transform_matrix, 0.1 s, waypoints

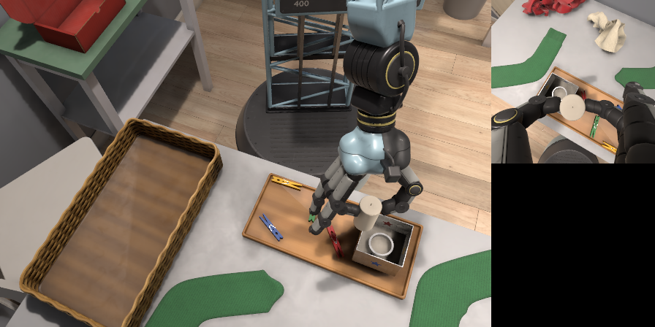R 698 50 168, 50 3 -86, 6 -100 0, 34, tips 0 -31 158, 30 101 174, 0 27 160, -30 95 176. Camera 1000 -106 889, -49 -9 -87, -3 100 -9
matrix: 0.861 0.063 0.505 0.698 0.054 -0.998 0.033 0.050 0.506 -0.002 -0.863 0.168; gripper: 0.034; thumb: 0.000 -0.031 0.158; index: 0.030 0.101 0.174; middle: 0.000 0.027 0.160; ring: -0.030 0.095 0.176

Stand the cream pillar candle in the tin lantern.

matrix: 0.858 0.095 0.504 0.719 0.080 -0.996 0.050 0.088 0.507 -0.003 -0.862 0.131; gripper: 0.019; thumb: 0.000 -0.025 0.155; index: 0.030 0.108 0.170; middle: 0.000 0.018 0.156; ring: -0.030 0.096 0.176
